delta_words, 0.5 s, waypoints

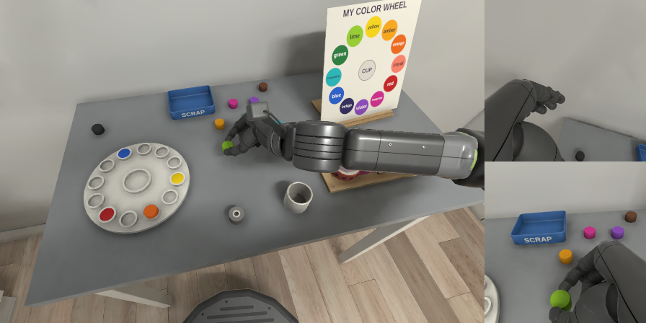R -24 404 325, -67 74 2, 3 -1 100, 9, tips 15 29 124, 15 63 125, 7 44 63, -10 41 57, -22 41 52. L -399 157 280, 51 71 49, 69 0 -73, 96, tips 15 12 123, 21 -106 124, 4 -106 125, -13 -107 122, -28 -104 102. Base. Camera 456, 1 82 57, 100 -1 0

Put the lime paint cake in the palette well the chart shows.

R left 108 up 1 near 22 cw 4 close 9t502514496i502487496m500501499r500500500l500501499 L left 1 down 1 tipaway 0
